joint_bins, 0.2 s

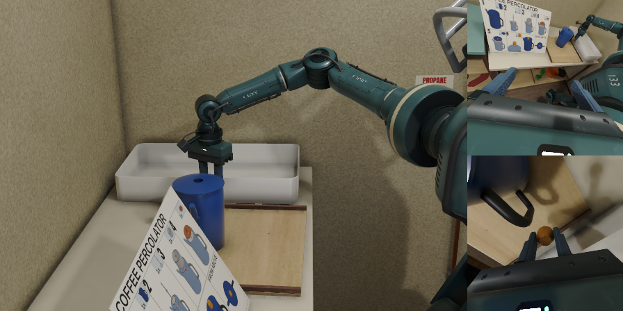R joints -44 112 20 71 -66 72 -46, 428 -588 100, 0 -1 -100, 58 -82 1, 32. L joints -5 68 66 136 -47 86 7, 256 257 373, 45 -74 -50, -79 -59 17, 110. Torso joints 324. Base. Camera 905 884 771, -32 -88 -36, -93 36 -4

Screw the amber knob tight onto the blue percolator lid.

148 128 128 127 125 148 101 52 128 128 128 128 128 128 128 255 128 128 128 128
